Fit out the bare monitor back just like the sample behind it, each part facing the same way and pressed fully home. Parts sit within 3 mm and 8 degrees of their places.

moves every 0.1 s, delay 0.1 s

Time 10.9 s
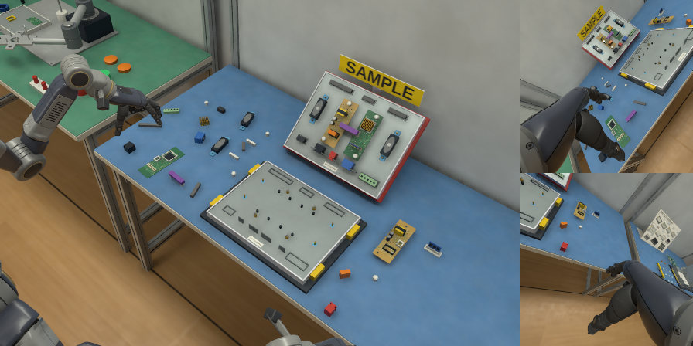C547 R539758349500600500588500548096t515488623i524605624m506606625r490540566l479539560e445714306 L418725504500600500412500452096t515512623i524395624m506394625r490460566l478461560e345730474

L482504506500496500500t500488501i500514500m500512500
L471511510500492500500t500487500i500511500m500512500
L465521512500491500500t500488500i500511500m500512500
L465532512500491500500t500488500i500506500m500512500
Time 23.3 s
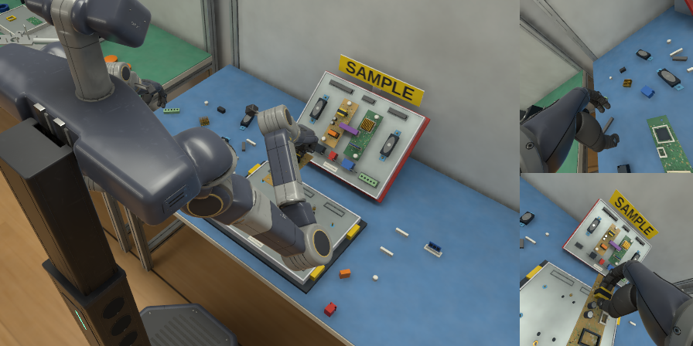C547 R526740489500600501566500575017t515531624i524562626m507563625r490542556l478541551e528724401 L416757561500600500453500412052t515487624i524420625m506420625r490460566l479461560e389743473

R487547503500500500500e480516491
R491545501e481514490
R495540500e484510491
R498533500e488507493
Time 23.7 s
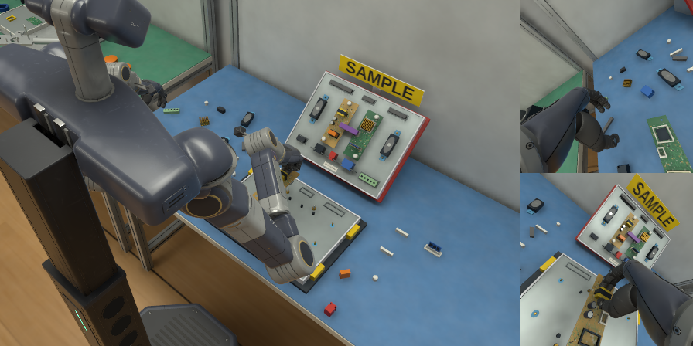C547 R519761491500600500566500575017t515531624i524562626m507563625r490542556l478541551e520731397 L416757561500600500453500412052t515487624i524420625m506420625r490460566l479461560e389743473

R499526500e491505495
R499520499e494503496
R500513498
R500508498
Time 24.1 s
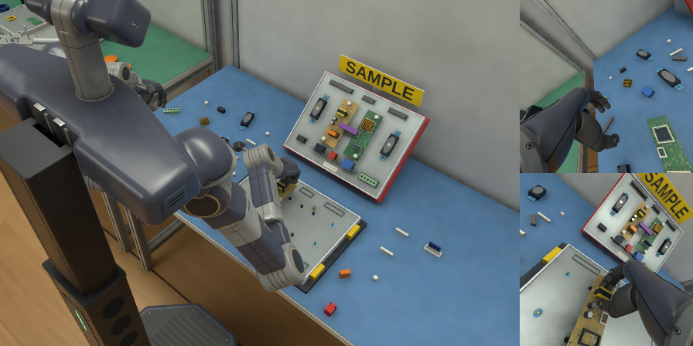C547 R519774492500600500566500575017t515531624i524562626m507563625r490542556l478541551e515733394 L416757561500600500453500412052t515487624i524420625m506420625r490460566l479461560e389743473

hold
hold
hold
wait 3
R500500499
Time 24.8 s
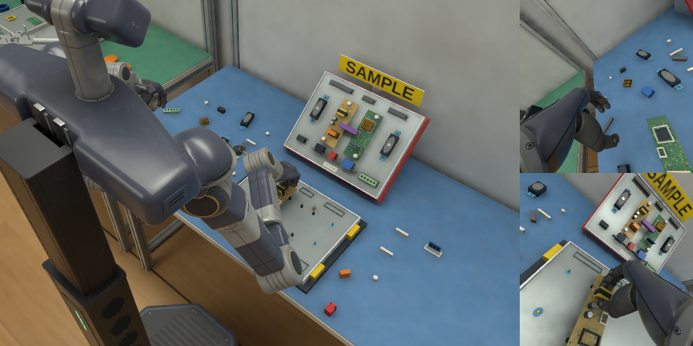C547 R519776492500600500566500575017t515531624i524562626m507563625r490542556l478541551e514734393 L416757561500600500453500412052t515487624i524420625m506420625r490460566l479461560e389743473

hold
hold
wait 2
R500501499500500501500
R500503499
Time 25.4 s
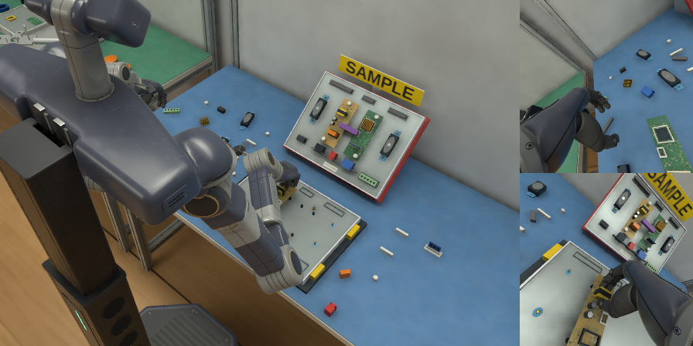C547 R519776492500600500566500575017t515531624i524562626m507563625r490542556l478541551e514734393 L416757561500600500453500412052t515487624i524420625m506420625r490460566l479461560e389743473

R500504499
R500504499
R500504499
R499504498
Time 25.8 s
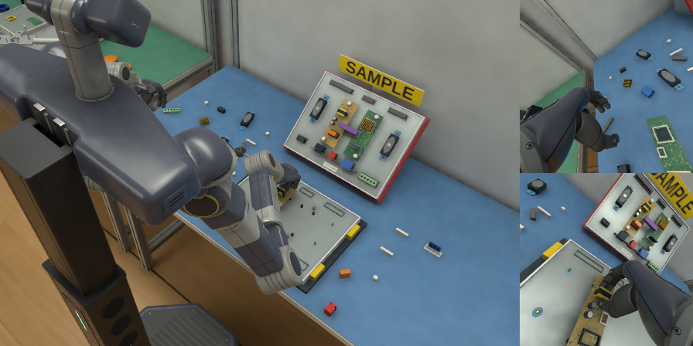C547 R519779492499600500566500575017t515531624i524562626m507563625r490542556l478541551e514734393 L416757561500600500453500412052t515487624i524420625m506420625r490460566l479461560e389743473

R499504499
R500504499
R499504499
R499503499
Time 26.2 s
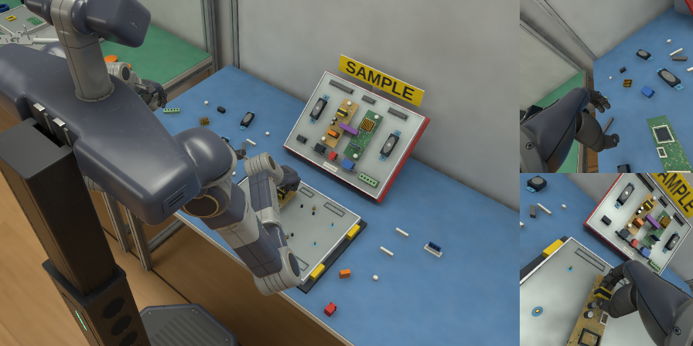C547 R519781491499600500566500575017t515531624i524562626m507563625r490542556l478541551e513734393 L416757561500600500453500412052t515487624i524420625m506420625r490460566l479461560e389743473

hold
R499502499499500501500
Rm499490496r500501499
hold
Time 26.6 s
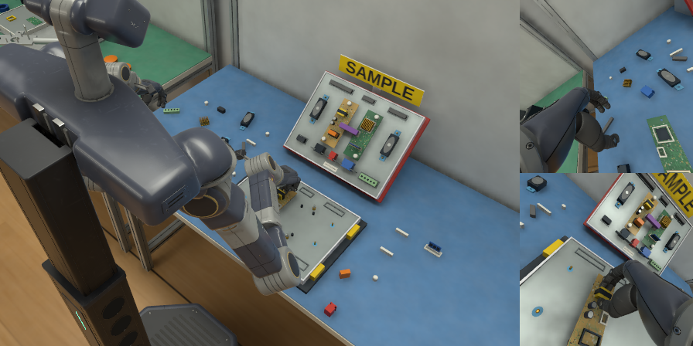C547 R519781492499600500566501575017t515531624i524562626m507563625r490542556l478541551e513734393 L416757561500600500453500412052t515487624i524420625m506420625r490460566l479461560e389743473

R499501499
R499500499
Rt502511497i500494498m499495498
R499500499t501500500i500499500m500499500
Rt500499500i500502500m500501500
Rt500498500i499503500m501503500
Rt500497500i500504500m500504500
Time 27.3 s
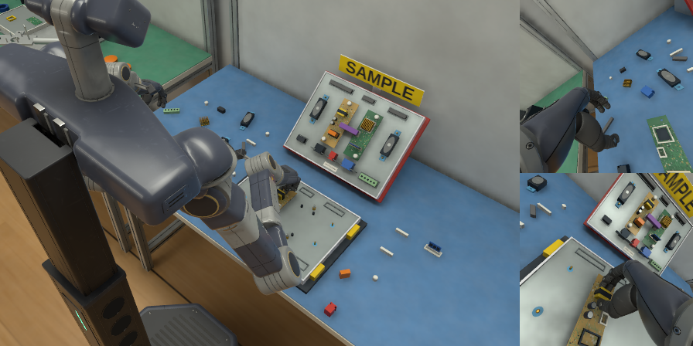C547 R519781492499600500566501575019t515529625i524563626m506563625r490543556l478541551e513734393 L416757561500600500453500412052t515487624i524420625m506420625r490460566l479461560e389743473

Rt500495500i500506500m500505500r500499502l500499502
R500499499t500497500i500504500m500503500r500498506l501497503
Rr500499504l501498505
Rr500499503l501499503
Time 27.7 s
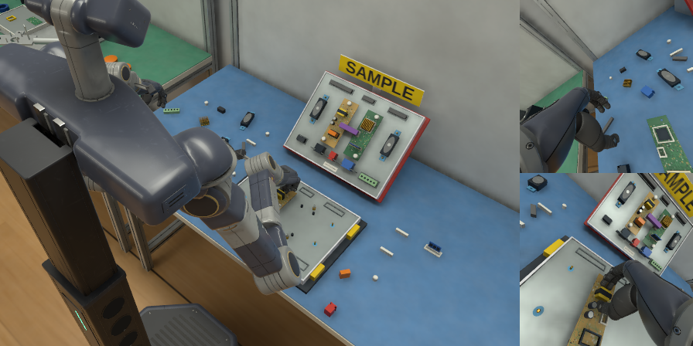C547 R519781492498600499566501575029t514525625i524569626m506568625r490541558l478540553e513734393 L416757561500600500453500412052t515487624i524420625m506420625r490460566l479461560e389743473

Rt501500500r500499505l500500502
Rl500500502
Rr500500504
Rl501500502
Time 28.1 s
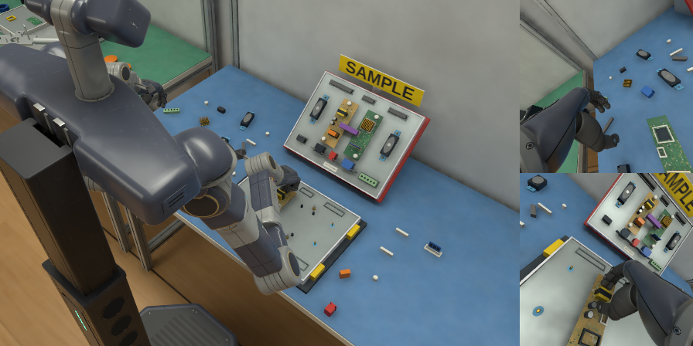C547 R519781491498600499566501575029t515525624i524569626m506569625r490540564l478539556e513734393 L416757561500600500453500412052t515487624i524420625m506420625r490460566l479461560e389743473

Rr500500501l501500502
Rr500500501
R500496499
R500490499l500500501
R496482502t500503500i500497500m500499500
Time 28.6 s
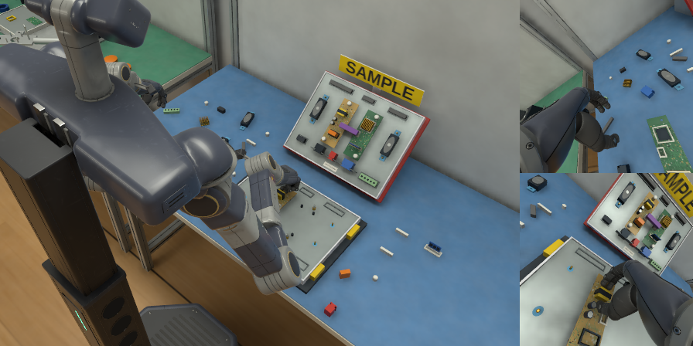C547 R519780491498600499566501575029t515525624i524569626m506569625r490540566l479539559e513734393 L416757561500600500453500412052t515487624i524420625m506420625r490460566l479461560e389743473

R490475507500499500500t501510498i499494499m500496499r500500498l500500499e509495513
R480476516500498499500t500504499i500497499m500498499r500500499l501500500e511494524
R469485526500497499500t500499500i500501500m500499500r500500501e508495535
R462494532500497500500i501502500m500501501r500500501l500500501e504495542
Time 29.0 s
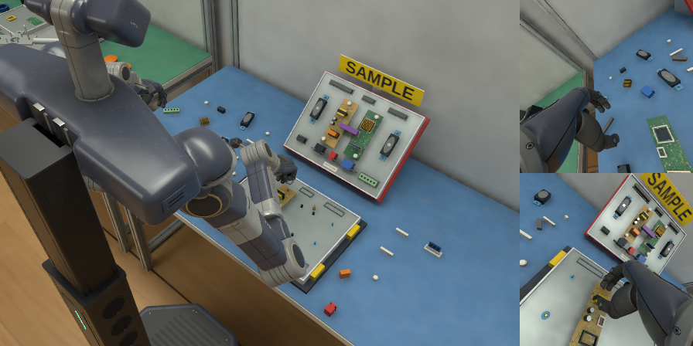C547 R514771495499600500565501576019t516531623i523565625m506566624r490540565l479539559e516732399 L416757561500600500453500412052t515487624i524420625m506420625r490460566l479461560e389743473

R460498534500497500500e500493544
R460501534501496499500e496491544
R460504533501496499500e493491543
R463511529501497500500e489492538
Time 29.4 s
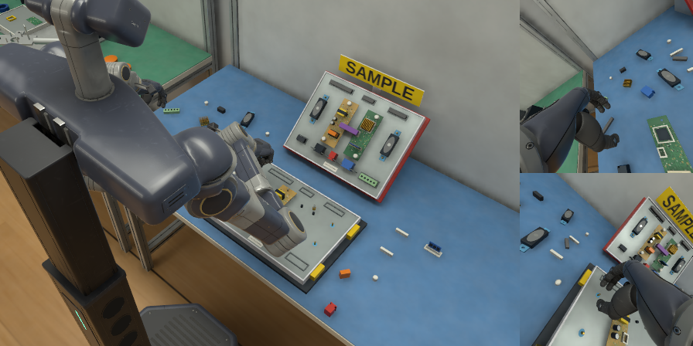C547 R497770510500600499560501580024t515527624i524566625m507567625r490540566l478539560e516729419 L416757561500600500453500412052t515487624i524420625m506420625r490460566l479461560e389743473

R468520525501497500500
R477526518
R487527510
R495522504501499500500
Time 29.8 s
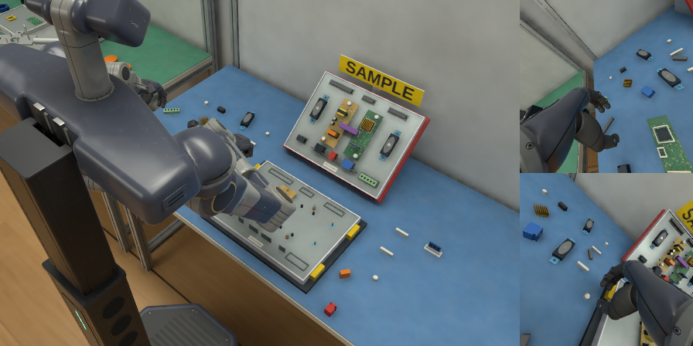C547 R483778521501600499557500582025t515527624i524566625m507567625r490540566l478539560e510727432 L415757561500600500453500412052t515487624i524420625m506420625r490460566l479461560e389743473

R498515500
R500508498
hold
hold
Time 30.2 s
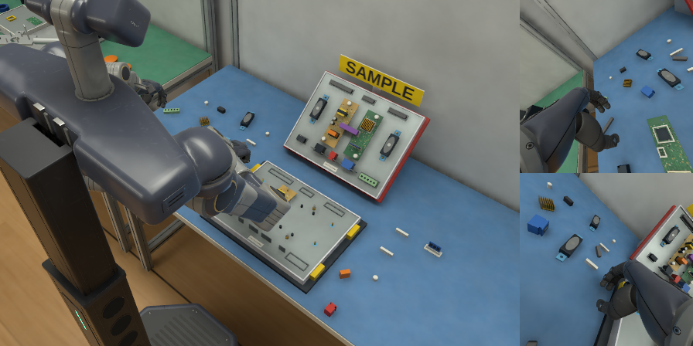C547 R482785523501600500557500582025t515527624i524566625m507567625r490540566l478539560e508728433 L416757561500600500453500412052t515487624i524420625m506420625r490460566l479461560e389743473

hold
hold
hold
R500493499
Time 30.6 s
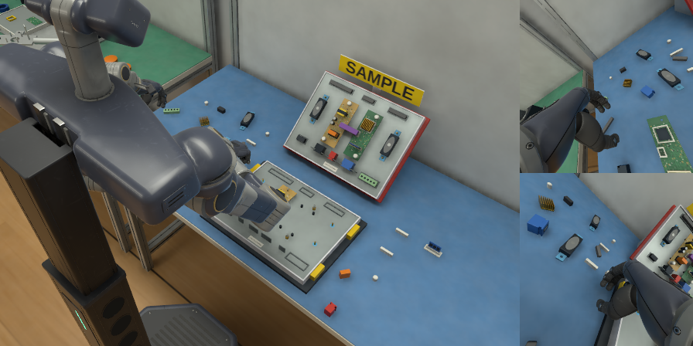C547 R482786523501600500557500582025t515527624i524566625m507567625r490540566l478539560e508728433 L416757561500600500453500412052t515487624i524420625m506420625r490460566l479461560e389743473

R500485499
R502474501e508493506
R505466505e510488510
R515470517
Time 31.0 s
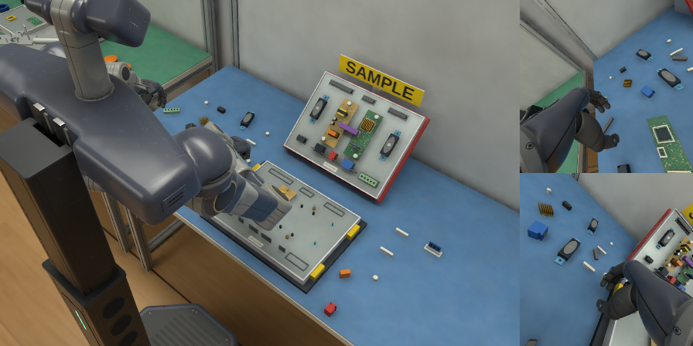C547 R482779523501600500557499582025t515527624i524566625m507567625r490540566l478539560e509727434 L415757561500600500453500412052t515487624i524420625m506420625r490460566l479461560e389743473

R524483528
R524505528
R519523522500500501500
R512529512
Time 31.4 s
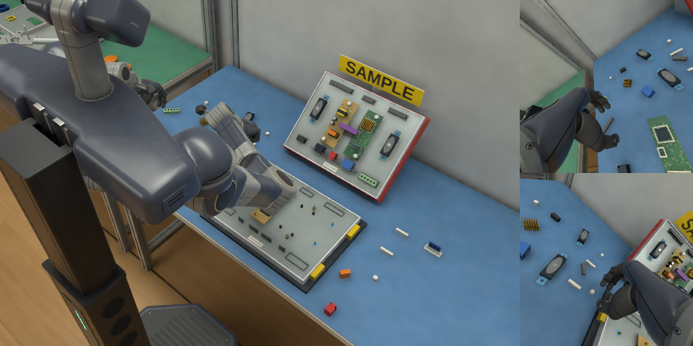C547 R490773534501600500557500582025t515527624i524567625m507567625r490540566l478539560e511720441 L416757561500600500453500412052t515487624i524420625m506420625r490460566l479461560e389743473

R506526504
R501519500
R500512499
hold
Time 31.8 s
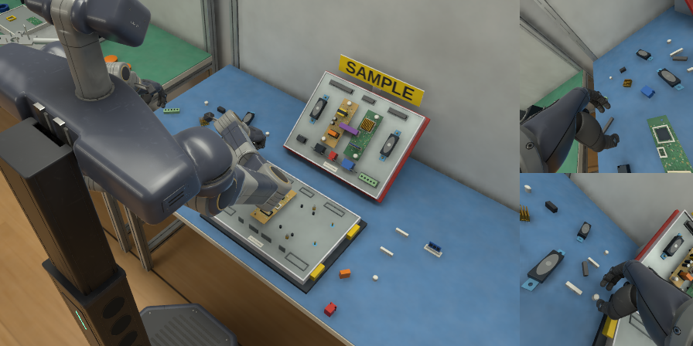C547 R493784538500600499557501582025t515527624i524567625m507567625r490540566l478539560e508721443 L416757561500600500453500412052t515487624i524420625m506420625r490460566l479461560e389743473

hold
hold
R501503498
R501507498
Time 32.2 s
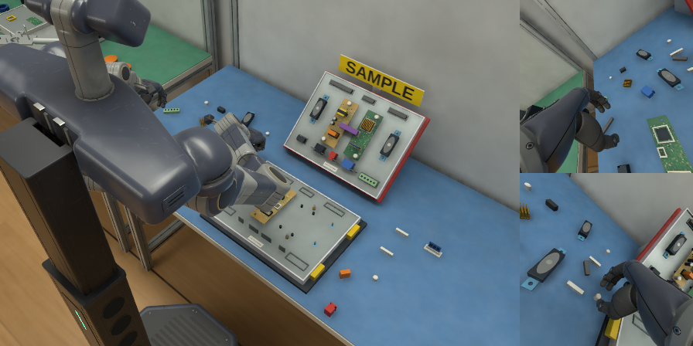C547 R493785538500600500557500582025t515527624i524567625m507567625r490540566l478539560e507721443 L416757561500600500453500412052t515487624i524420625m506420625r490460566l479461560e389743473

R500510499e499499503
R500512499e498499504
R501510499
R500507498
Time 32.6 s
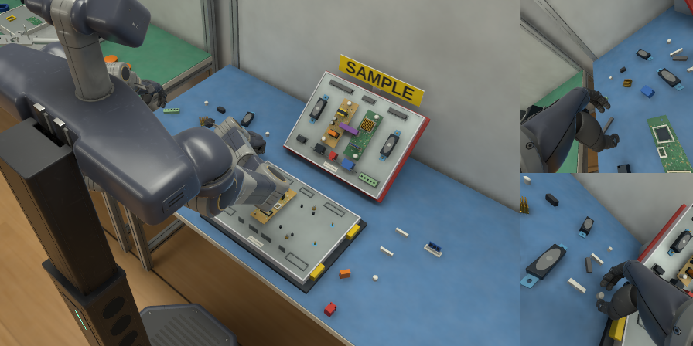C547 R494790538500600500557500582025t515527624i524567625m507567625r490540566l478539560e507721443 L416757561500600500453500412052t515487624i524420625m506420625r490460566l479461560e389743473

R500503498
hold
R500499499
Rt500504500i500497500m500496500
Rt500505500i500496500m500495500
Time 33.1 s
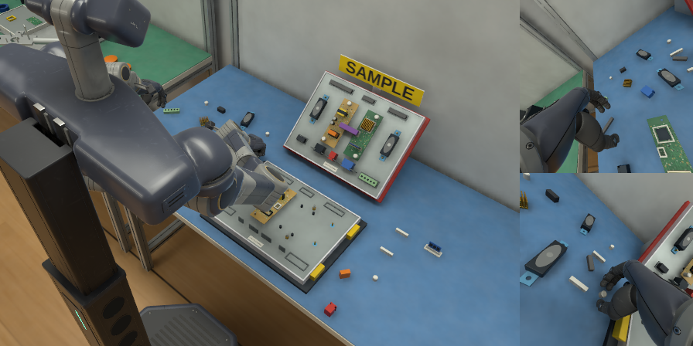C547 R494792537500600500557500582025t515527624i524567625m507567625r490540566l478539560e506721443 L416757561500600500453500412052t515487624i524420625m506420625r490460566l479461560e389743473

Rm500495500
Rt500504500i500496500m500495500
Rt500504500i500496500m500495500
Ri500496500m500495500
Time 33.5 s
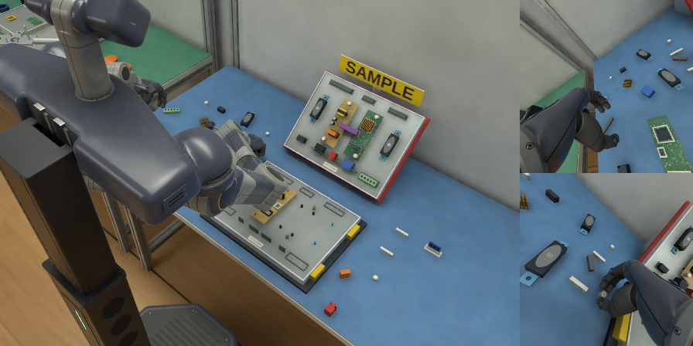C547 R494792538500600500557500582015t515532624i524562625m506561626r490540566l478539560e506721443 L416757561500600500453500412052t515487624i524420625m506420625r490460566l479461560e389743473

Rt500504500i500496500m500494500
Rt500499500i500496500m500499499
Ri500496500m500500499
Ri499495500
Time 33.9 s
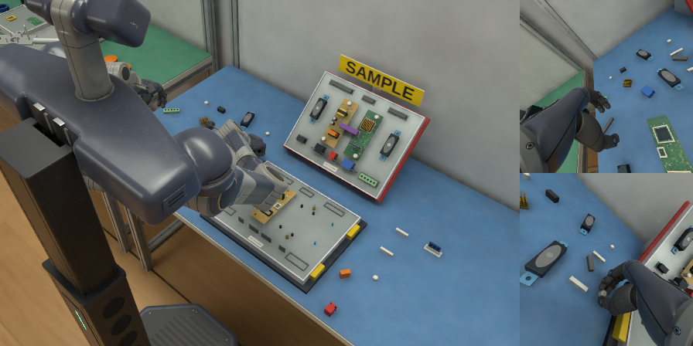C547 R494792538500600500557500582008t515534625i524557625m507557626r490540566l478539560e506721443 L416757561500600500453500412052t515487624i524420625m506420625r490460566l479461560e389743473

Ri499495500
Rt500506498i499499499m500498499
Rt501510498i499499499m499496499r500500497l501501498
Rt501508498m500497499
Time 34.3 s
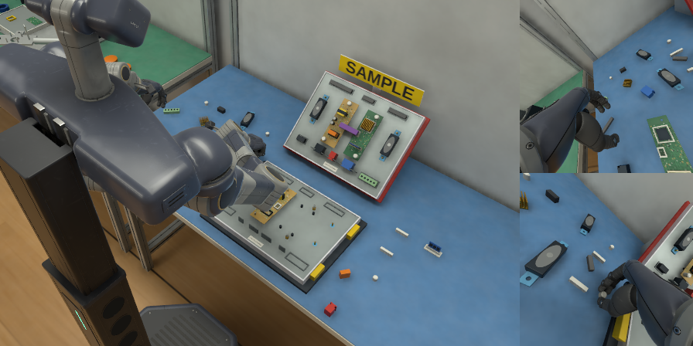C547 R494792538500600500557500582008t515532624i524554626m507557625r490540566l478539560e506721443 L416757561500600500453500412052t515487624i524420625m506420625r490460566l479461560e389743473

Ri499497499r500500497l501500497
Rt501507498i499496498m500496498r500500497l500500497
Rt501508498i499495498r500500497
Rr500500497l501501498
